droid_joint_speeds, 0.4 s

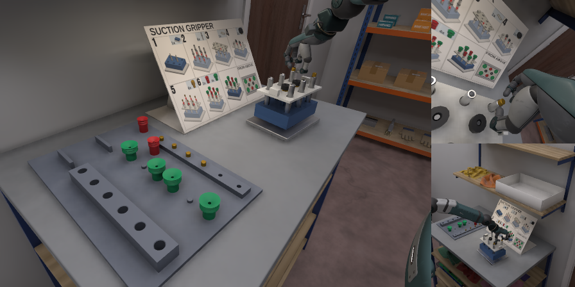R joints 25 15 103 22 0, 591 -228 147, 5 -2 -100, 91 -42 5, 16, tips 17 24 107, 17 68 108, 7 43 70. Torso joints 480. Base. Camera 224 507 365, 57 -62 -54, -71 -70 5

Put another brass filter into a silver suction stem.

[0.00, -0.03, -0.04, 0.07, 0.00, 0.85, 0.000, 0.000, 0.000, 0.000, 0.000, 0.000, 0.000, 0.002, 0.008, 0.000, 0.000, 0.000, 0.000]
